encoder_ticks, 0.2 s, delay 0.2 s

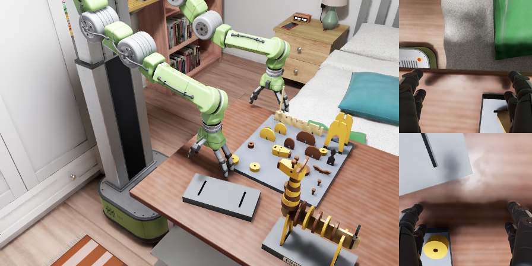R joints 0 16 44 19 150 98 -29, 579 -197 30, -3 0 -100, -100 1 3, 126, tips 18 -74 147, 18 74 147, -18 74 147, -18 -74 147. L joints 4 28 7 55 36 -112 -148, 582 230 29, -3 0 -100, 100 -1 -3, 126, tips 18 74 147, 18 -74 147, -18 -74 147, -18 74 147. Torso joints 820. Base. Camera 1088 -924 855, -48 63 -62, 81 59 -3
2047,2234,2549,2266,3757,3160,1716,126,18,-74,147,18,74,147,-18,74,147,-18,-74,147,2089,2364,2127,2675,2460,777,369,126,18,74,147,18,-74,147,-18,-74,147,-18,74,147,820,0,0,2048

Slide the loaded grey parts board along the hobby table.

2031,2247,2520,2268,3767,3138,1741,126,18,-74,147,18,74,147,-18,74,147,-18,-74,147,2072,2368,2117,2663,2446,806,371,126,18,74,147,18,-74,147,-18,-74,147,-18,74,147,820,0,0,2048
